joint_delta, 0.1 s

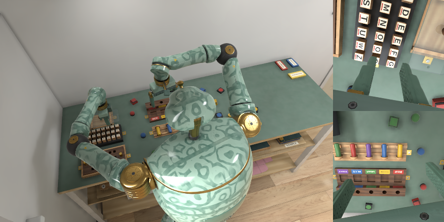R joints 132 19 -96 102 -93 107 -133, 410 -37 319, 0 0 -100, 0 100 0, 110. L joints 95 35 -86 73 121 -110 -30, 598 244 130, 0 0 -100, 97 -24 -1, 37. Torso joints 281. Base. Camera -276 251 1140, 58 -25 -77, -46 -88 -6

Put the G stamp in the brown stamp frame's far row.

L464466500484456540495489 B500500500
